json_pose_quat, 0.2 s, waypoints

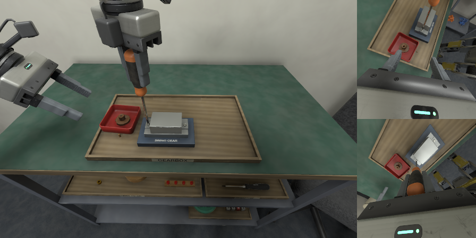R 405 107 202, 0 0 -100, -53 -84 0, 29. L 388 253 139, 14 -64 -75, -98 -21 0, 75. Base. Head 3 46. Camera 120 4 377, 69 4 -72, 6 -100 0
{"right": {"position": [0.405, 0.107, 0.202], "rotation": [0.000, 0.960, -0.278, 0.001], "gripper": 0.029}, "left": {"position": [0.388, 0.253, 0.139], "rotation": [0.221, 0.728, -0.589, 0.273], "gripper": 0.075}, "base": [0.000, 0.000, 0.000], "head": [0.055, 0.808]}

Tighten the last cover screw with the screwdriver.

{"right": {"position": [0.405, 0.106, 0.202], "rotation": [0.000, 1.000, -0.025, 0.001], "gripper": 0.019}, "left": {"position": [0.388, 0.253, 0.138]}}
